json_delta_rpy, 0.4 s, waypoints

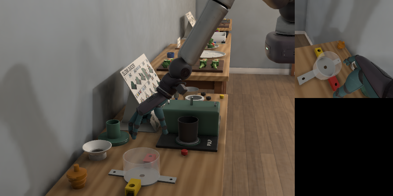R 539 393 132, 0 0 -100, 90 45 0, 95, tips 15 -8 124, 23 102 125, 7 102 126, -10 40 66, -21 39 59. Base. Camera 275 1449 603, 23 -92 -30, -97 -24 -3

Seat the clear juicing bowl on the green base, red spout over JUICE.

{"arm": {"position": {"x": 12.3, "y": 67.8, "z": -24.8}, "rotation": {"roll": 0.3, "pitch": 0.1, "yaw": 2.3}, "thumb": {"thumb_x": 0.1, "thumb_y": 0.8, "thumb_z": 0.4}, "index": {"index_x": -0.1, "index_y": -0.1, "index_z": 0.0}, "middle": {"middle_x": 0.1, "middle_y": -0.1, "middle_z": 0.0}, "ring": {"ring_x": 0.0, "ring_y": 0.0, "ring_z": 0.2}, "little": {"little_x": 0.3, "little_y": 0.0, "little_z": 0.0}}}
